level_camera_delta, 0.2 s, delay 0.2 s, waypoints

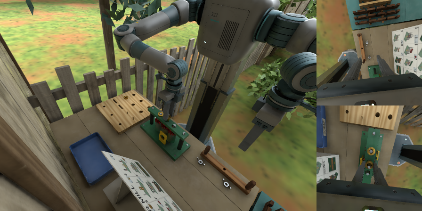R 96 526 525, 0 100 0, 74 1 68, 30. L 338 389 292, 0 100 0, -74 0 -68, 58. Base. Camera 683, 6 66 75, 100 -9 0

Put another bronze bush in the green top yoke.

R500500500500499500470 L500500501499500500500 B501500500
